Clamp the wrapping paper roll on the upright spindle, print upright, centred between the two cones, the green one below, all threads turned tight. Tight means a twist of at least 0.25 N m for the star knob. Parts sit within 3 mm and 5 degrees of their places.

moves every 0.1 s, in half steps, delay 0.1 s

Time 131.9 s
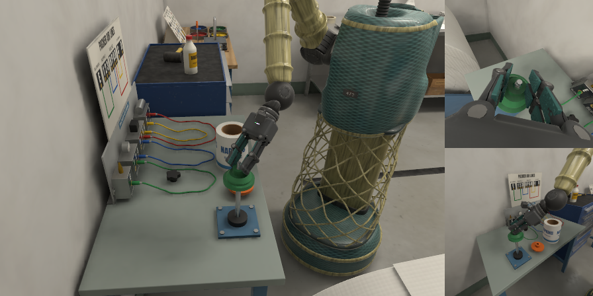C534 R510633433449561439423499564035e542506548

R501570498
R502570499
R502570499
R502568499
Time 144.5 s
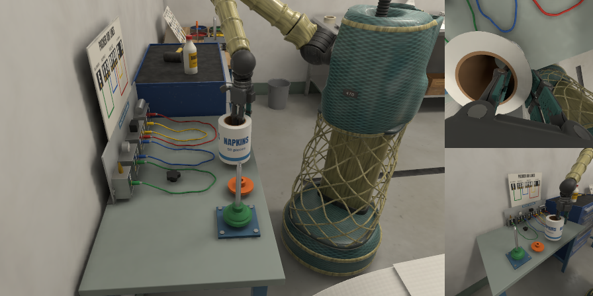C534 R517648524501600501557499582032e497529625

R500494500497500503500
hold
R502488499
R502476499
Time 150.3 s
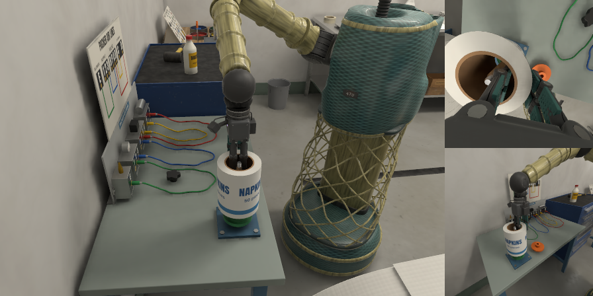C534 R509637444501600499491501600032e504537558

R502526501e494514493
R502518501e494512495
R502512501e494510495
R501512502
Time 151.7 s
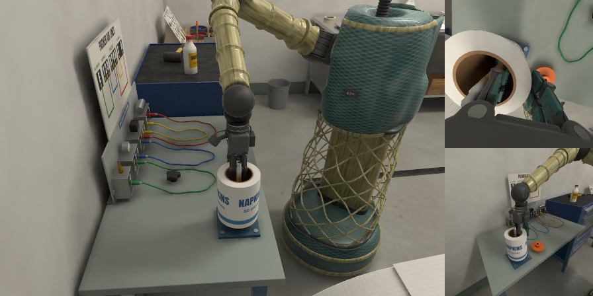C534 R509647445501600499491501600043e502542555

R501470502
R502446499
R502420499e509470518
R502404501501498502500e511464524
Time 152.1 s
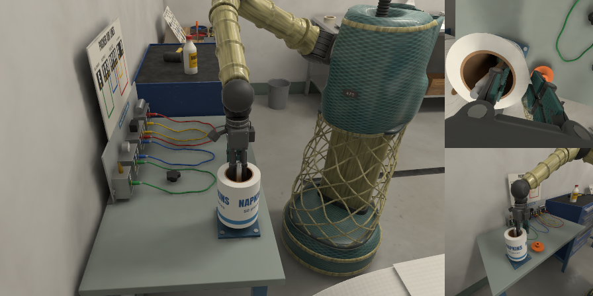C534 R509642445501600499491501600043e503539557

R503404510497492505500e512458532
R506422519495484510519e511458538
R507480531492472517500e500472544
R508540541488462522500e491488547
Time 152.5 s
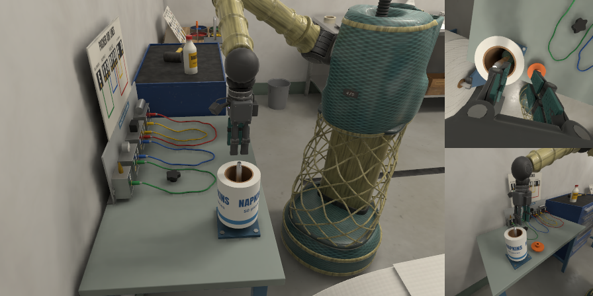C534 R510622447497600496484503599049e505530564

R509578545486458525500e486496544
R510586547486456525500e485500540
R512588549485456527500e485502534
R512588549485456527500e486506529
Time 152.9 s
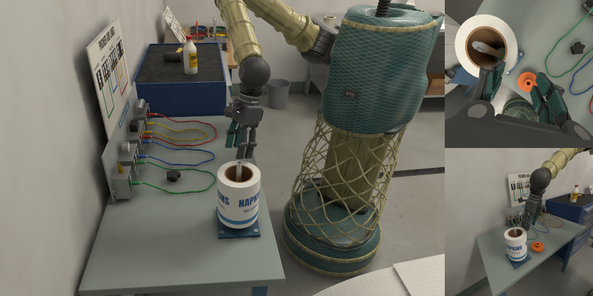C534 R511636457482597483454507588062e503529574

R511600551490458524500e486514517
R504606543494460523500e483524505
R506578534493466519500e481526508
R511548530492474515500e480526510
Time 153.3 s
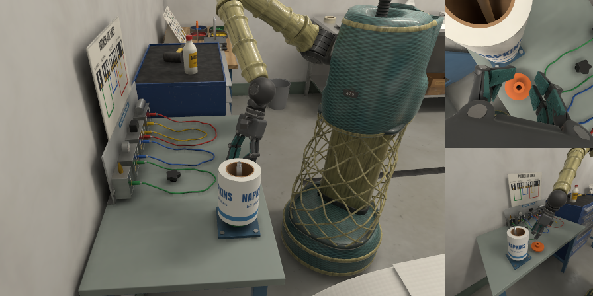C534 R514655467473590465427504568058e499531579

R509532522493482512500e482524509
R501526512496488507500e486520508
R502516506499492504500e491512505
Re496504501
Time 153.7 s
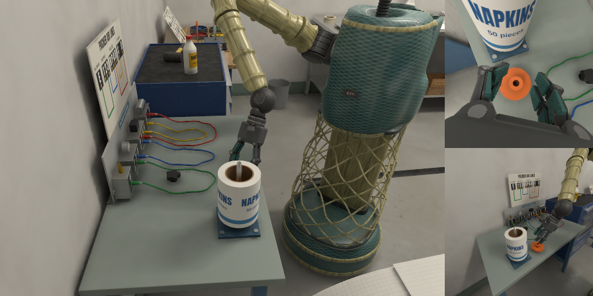C534 R515663472471585456417500556060e495537581

hold
hold
hold
hold
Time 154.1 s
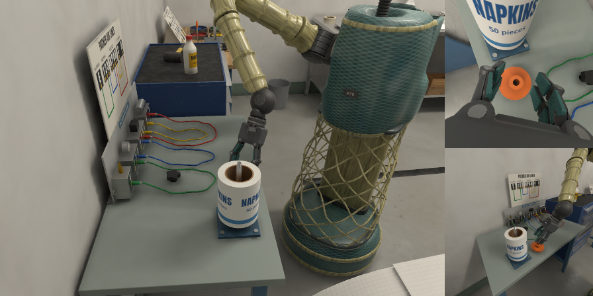C534 R516664472471585455416500554062e495537582

R500500500
hold
hold
hold
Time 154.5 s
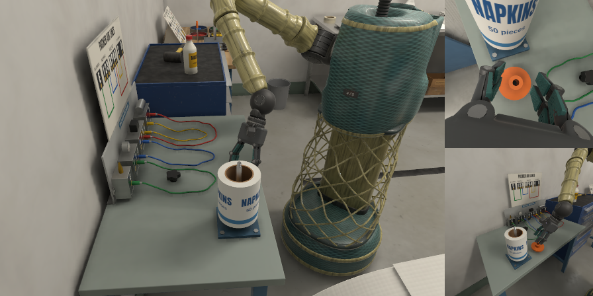C534 R515664472471585456416500554062e495537581

hold
R499500498
hold
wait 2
R497516497
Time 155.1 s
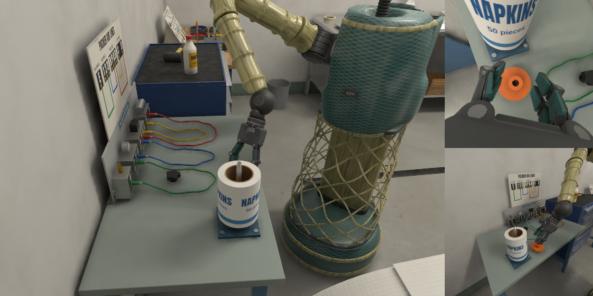C534 R515664472471585456416500554062e495537581

R493532492
R493538492
R496534495
R499530498
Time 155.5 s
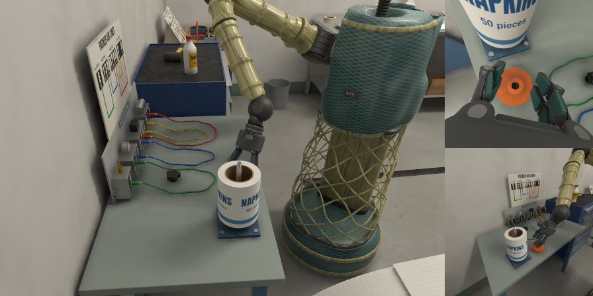C534 R514671470471585456416500555062e494541578

R499530498
R499518498
hold
hold
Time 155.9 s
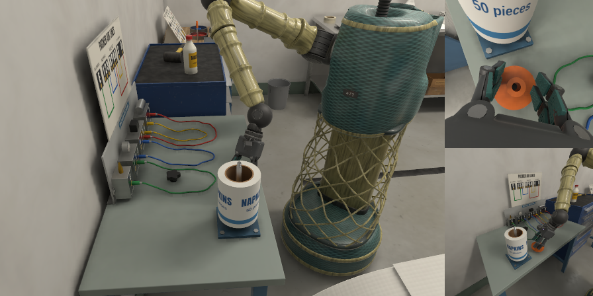C534 R513676470471585456416500554062e492545575

R502498499500500500460
R500500500500500500460e495506506
R500500500500500500460
R500500500500500500460
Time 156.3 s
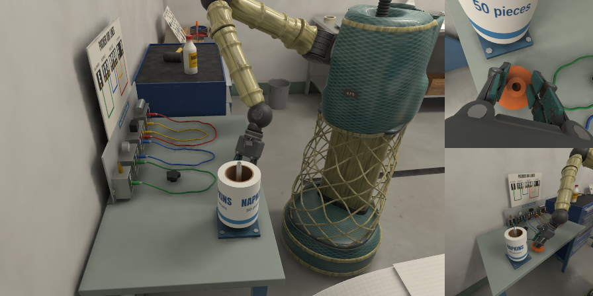C534 R513676470471585456416500554043e492546576

R502500499500500500490
R502500499500500500490
R500500500500500500490
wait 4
R502472499
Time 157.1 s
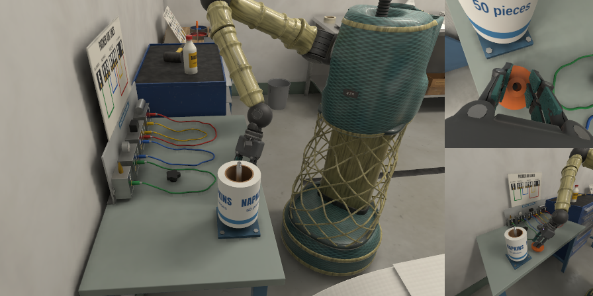C534 R513676470471585456416500554035e492546576

R502442499
R502414499e524440533
R501398498e530434539
R501394496e536430537
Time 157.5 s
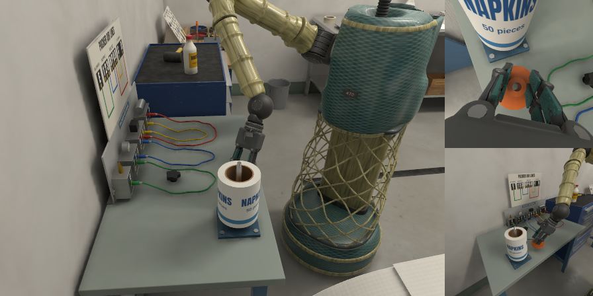C534 R513665470471585455416500554035e495538580

R502392493500498500500e537432539
R501392489e535440540
R500394485500496500500e532450537
R500398477500494500500e527460529
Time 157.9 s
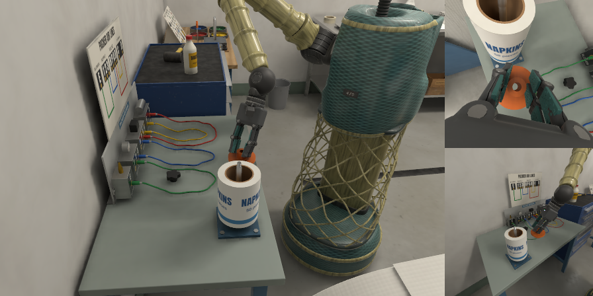C534 R514641469471585455416500554035e503523589

R499402469500494500500e523470520
R497408455500492500500e516480506
R497420447500492500500e511490488
R497446449e508496477
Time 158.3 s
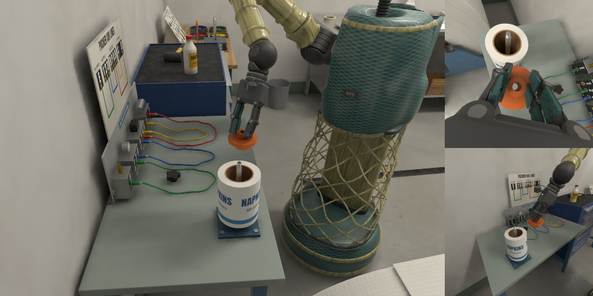C534 R513620462474585454413500549035e508516594

R498470457e507500473
R498486473
hold
hold
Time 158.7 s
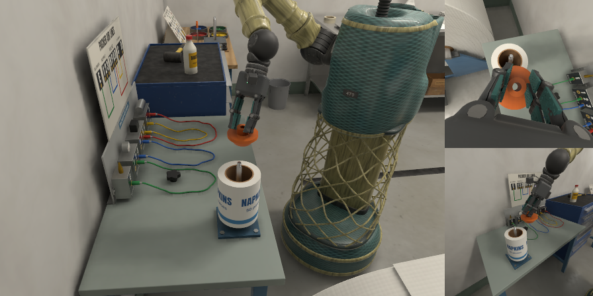C534 R512612453475585454412500548035e509516589

R500498500
hold
hold
hold
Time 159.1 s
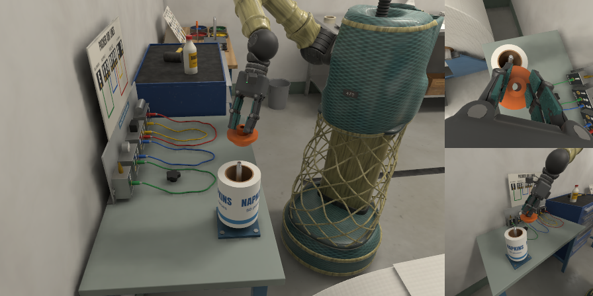C534 R512612453475585453412500548035e509516589

hold
R500498479
R496498457
R493498442501498502500
